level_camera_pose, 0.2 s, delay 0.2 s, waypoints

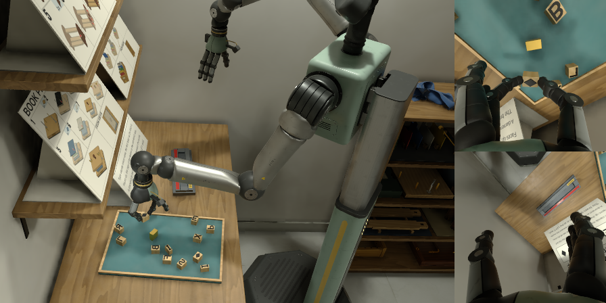R 25 780 1535, 0 100 0, -54 0 -84, 126, tips 0 -75 145, 23 74 147, 0 74 147, -23 74 147. L -192 1121 1073, 0 100 0, -72 0 -70, 23, tips 0 22 145, 23 -78 145, 0 -19 146, -23 -80 144. Base. Camera 1205, 5 61 79, 100 -9 0
R506695634500600500446500416126t500500500i500500500m500500500r500500500 L452780518500600500428500430023t500500500i500500500m500500500r500500500 B500500500

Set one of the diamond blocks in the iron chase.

L458780543500600501419501441008t500490496m500515495r500502501
